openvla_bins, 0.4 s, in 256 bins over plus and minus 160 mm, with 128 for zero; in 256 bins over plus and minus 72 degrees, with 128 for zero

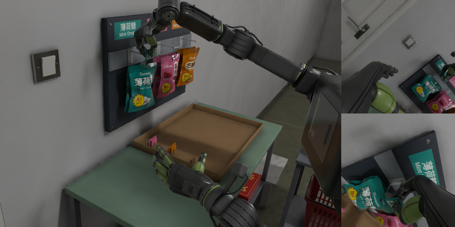R -78 -217 1076, 12 64 76, -87 -30 39, 4, tips 14 37 122, 24 57 125, 6 56 125, -10 43 56, -22 41 51. L 27 103 767, -6 -44 90, 98 12 12, 96, tips 15 12 123, 21 -106 124, 4 -106 125, -13 -107 122, -28 -104 102. Base. Camera 699, 6 -91 -41

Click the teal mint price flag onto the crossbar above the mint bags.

128 121 124 128 128 128 0 128 128 128 128 128 128 128 128 128 128 128 128 128 128 128 128 128 129 128 128 128 255 128 128 128 128 128 128 128 128 128 128 128 128 128 128 128 128 128 128
